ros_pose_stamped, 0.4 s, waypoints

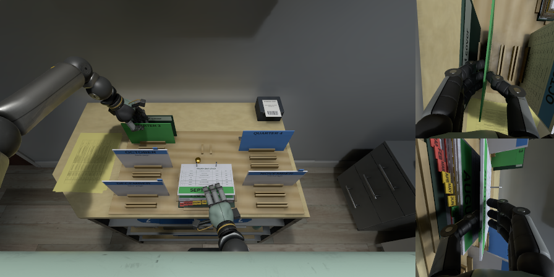R 377 -13 93, 88 27 -38, 37 10 92, 9, tips 0 -14 144, 23 13 146, 0 12 146, -23 12 146. L 647 283 146, 11 -30 -95, -99 -4 -10, 0, tips 0 11 146, 23 -7 147, 0 -7 148, -23 -7 147. Base. Head 0 55. Camera 125 1 794, 57 0 -82, 0 -100 0
right_pose: {position: {x: 0.3768, y: -0.0132, z: 0.0930}, orientation: {x: 0.499, y: 0.665, z: 0.448, w: 0.329}}
right_gripper: {position: 0.0088}
right_thumb: {thumb_x: 0.0000, thumb_y: -0.0140, thumb_z: 0.1445}
right_index: {index_x: 0.0230, index_y: 0.0128, index_z: 0.1463}
right_middle: {middle_x: 0.0000, middle_y: 0.0125, middle_z: 0.1463}
right_ring: {ring_x: -0.0230, ring_y: 0.0122, ring_z: 0.1461}
left_pose: {position: {x: 0.6472, y: 0.2834, z: 0.1462}, orientation: {x: 0.705, y: -0.691, z: 0.145, w: 0.070}}
left_gripper: {position: 0.0000}
left_thumb: {thumb_x: 0.0000, thumb_y: 0.0105, thumb_z: 0.1456}
left_index: {index_x: 0.0230, index_y: -0.0070, index_z: 0.1473}
left_middle: {middle_x: 0.0000, middle_y: -0.0068, middle_z: 0.1475}
left_ring: {ring_x: -0.0230, ring_y: -0.0072, ring_z: 0.1469}
base: {forward: 0.0000, left: 0.0000, turn_left: 0.000}
head: {pan: 0.001, tilt: 0.959}

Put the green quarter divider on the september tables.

right_pose: {position: {x: 0.3684, y: -0.0124, z: 0.0877}, orientation: {x: 0.520, y: 0.699, z: 0.392, w: 0.296}}
right_gripper: {position: 0.0206}
right_thumb: {thumb_x: 0.0000, thumb_y: -0.0220, thumb_z: 0.1445}
right_index: {index_x: 0.0230, index_y: 0.0169, index_z: 0.1462}
right_middle: {middle_x: 0.0000, middle_y: 0.0160, middle_z: 0.1462}
right_ring: {ring_x: -0.0230, ring_y: 0.0157, ring_z: 0.1460}
left_pose: {position: {x: 0.6472, y: 0.2841, z: 0.1563}, orientation: {x: 0.705, y: -0.691, z: 0.144, w: 0.070}}
left_thumb: {thumb_x: 0.0000, thumb_y: -0.0212, thumb_z: 0.1238}
left_index: {index_x: 0.0230, index_y: 0.0103, index_z: 0.1374}
left_middle: {middle_x: 0.0000, middle_y: 0.0117, middle_z: 0.1370}
left_ring: {ring_x: -0.0230, ring_y: 0.0091, ring_z: 0.1374}
base: {forward: -0.0007, left: -0.0005, turn_left: 0.000}
